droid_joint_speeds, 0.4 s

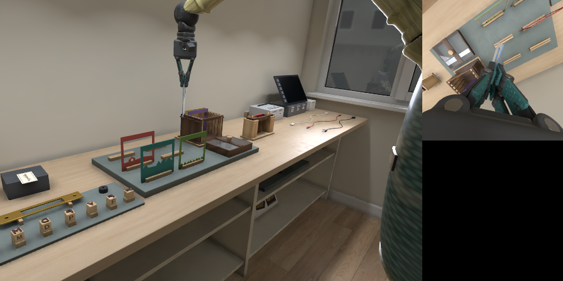R joints 139 9 0 80 -9 -59 57, 861 -329 295, 0 -1 -100, 86 52 -1, 1. Torso joints 594. Camera 266 543 424, 45 -84 -32, -87 -49 7

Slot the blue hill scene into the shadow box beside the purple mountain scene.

[-0.07, 0.43, 0.36, -0.12, -0.60, -0.17, -1.68, 1.00, 0.000]
